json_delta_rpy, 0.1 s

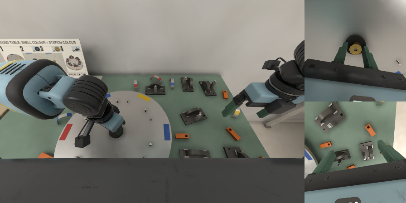R 353 -310 1005, 0 0 -100, -4 -100 0, 110. L 332 148 919, 0 1 -100, 48 88 1, 38. Base. Head 0 54. Camera 184 0 1307, 59 0 -81, 0 -100 0

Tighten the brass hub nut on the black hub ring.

{"left": {"position": {"x": 0.3, "y": 0.4, "z": 0.0}, "rotation": {"roll": -0.2, "pitch": 0.1, "yaw": 12.1}}}
